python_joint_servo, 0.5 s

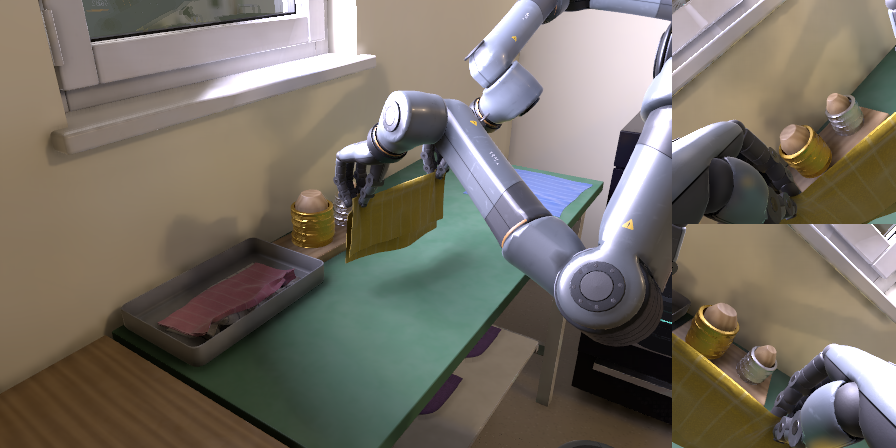R joints 96 27 -92 103 -131 86 -69, 488 72 965, 17 -4 -98, 97 -14 18, 0, tips 13 45 123, 24 55 124, 6 59 126, -13 51 121. L joints -2 40 -7 130 32 -68 16, 529 259 965, 17 -6 -98, -95 25 -18, 0, tips 15 -44 123, 24 -55 124, 6 -55 125, -13 -50 121. Torso joints 690. Base. Camera -11 978 1344, 58 -69 -43, -77 -63 -3
right.servo_j([1.679, 0.479, -1.604, 1.803, -2.289, 1.492, -1.199])
right.gripper.move(0.000)
right.move_thumb(0.013, 0.045, 0.123)
right.move_index(0.024, 0.055, 0.124)
right.move_middle(0.006, 0.059, 0.126)
right.move_ring(-0.013, 0.051, 0.121)
left.servo_j([-0.035, 0.697, -0.121, 2.264, 0.550, -1.191, 0.282])
left.gripper.move(0.000)
left.move_thumb(0.015, -0.044, 0.123)
left.move_index(0.024, -0.055, 0.124)
left.move_middle(0.006, -0.055, 0.125)
left.move_ring(-0.013, -0.050, 0.121)
torso.move(0.690)
base.move(0.000, 0.000, 0.000)

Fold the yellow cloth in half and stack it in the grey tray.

right.servo_j([1.695, 0.258, -1.568, 1.586, -2.276, 1.565, -1.175])
right.move_thumb(0.023, 0.083, 0.100)
right.move_index(0.023, 0.035, 0.113)
right.move_middle(0.006, 0.043, 0.118)
left.servo_j([-0.070, 0.773, 0.035, 2.172, 0.792, -1.103, 0.080])
left.move_thumb(0.023, -0.082, 0.100)
left.move_index(0.023, -0.034, 0.114)
left.move_middle(0.006, -0.042, 0.118)
left.move_ring(-0.012, -0.051, 0.121)
